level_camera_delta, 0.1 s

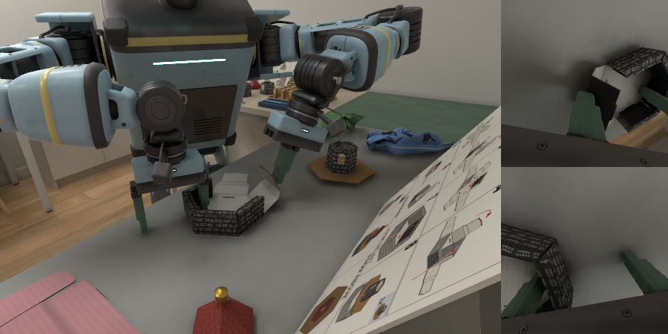R -143 322 456, -1 100 -1, -92 -2 -40, 99. L 52 282 538, -35 92 -16, -85 -39 -36, 0. Base. Camera 337, -1 44 90, 100 1 0

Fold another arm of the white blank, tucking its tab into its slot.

R499508500499501503501 L482496491497500508500
